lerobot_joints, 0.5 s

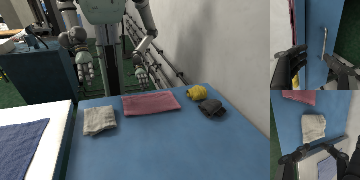R joints 19 -5 -1 109 -61 -91 55, 624 -113 999, 61 8 -79, 78 9 61, 24, tips 0 -22 145, 23 102 129, 0 20 146, -23 103 129. L joints -18 29 -41 107 41 -17 18, 473 195 806, 92 0 -40, -40 1 -92, 40, tips 0 30 145, 23 -28 146, 0 -28 146, -23 -28 146. Torso joints 807. Base. Camera 1197 2 1378, -77 14 -62, 20 98 -2
{"right_j1.pos": 19.2, "right_j2.pos": -5.4, "right_j3.pos": -1.4, "right_j4.pos": 108.8, "right_j5.pos": -60.9, "right_j6.pos": -90.9, "right_j7.pos": 55.0, "right_grip.pos": 19, "right_thumb_x.pos": 0.0, "right_thumb_y.pos": -21.9, "right_thumb_z.pos": 144.7, "right_index_x.pos": 23.0, "right_index_y.pos": 102.3, "right_index_z.pos": 129.4, "right_middle_x.pos": 0.0, "right_middle_y.pos": 20.1, "right_middle_z.pos": 146.2, "right_ring_x.pos": -23.0, "right_ring_y.pos": 102.9, "right_ring_z.pos": 128.9, "left_j1.pos": -18.1, "left_j2.pos": 28.9, "left_j3.pos": -41.1, "left_j4.pos": 106.6, "left_j5.pos": 40.7, "left_j6.pos": -17.5, "left_j7.pos": 17.7, "left_grip.pos": 32, "left_thumb_x.pos": 0.0, "left_thumb_y.pos": 29.9, "left_thumb_z.pos": 144.6, "left_index_x.pos": 23.0, "left_index_y.pos": -27.8, "left_index_z.pos": 146.5, "left_middle_x.pos": 0.0, "left_middle_y.pos": -27.7, "left_middle_z.pos": 146.4, "left_ring_x.pos": -23.0, "left_ring_y.pos": -27.8, "left_ring_z.pos": 146.4, "t1.pos": 807.2, "forward.pos": 0.0, "left.pos": 0.0, "turn_left.pos": 0.0}

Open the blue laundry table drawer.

{"right_j1.pos": 19.2, "right_j2.pos": -5.3, "right_j3.pos": -1.4, "right_j4.pos": 108.8, "right_j5.pos": -60.8, "right_j6.pos": -90.8, "right_j7.pos": 55.1, "right_grip.pos": 19, "right_thumb_x.pos": 0.0, "right_thumb_y.pos": -22.1, "right_thumb_z.pos": 144.6, "right_index_x.pos": 23.0, "right_index_y.pos": 103.1, "right_index_z.pos": 128.8, "right_middle_x.pos": 0.0, "right_middle_y.pos": 20.2, "right_middle_z.pos": 146.1, "right_ring_x.pos": -23.0, "right_ring_y.pos": 103.0, "right_ring_z.pos": 129.2, "left_j1.pos": -15.6, "left_j2.pos": 25.4, "left_j3.pos": -41.4, "left_j4.pos": 96.6, "left_j5.pos": 40.2, "left_j6.pos": -9.8, "left_j7.pos": 20.9, "left_grip.pos": 28, "left_thumb_x.pos": 0.0, "left_thumb_y.pos": 27.3, "left_thumb_z.pos": 144.9, "left_index_x.pos": 23.0, "left_index_y.pos": -26.0, "left_index_z.pos": 147.0, "left_middle_x.pos": 0.0, "left_middle_y.pos": -25.9, "left_middle_z.pos": 147.0, "left_ring_x.pos": -23.0, "left_ring_y.pos": -26.2, "left_ring_z.pos": 147.0, "t1.pos": 807.2, "forward.pos": 0.0, "left.pos": 0.0, "turn_left.pos": 0.0}
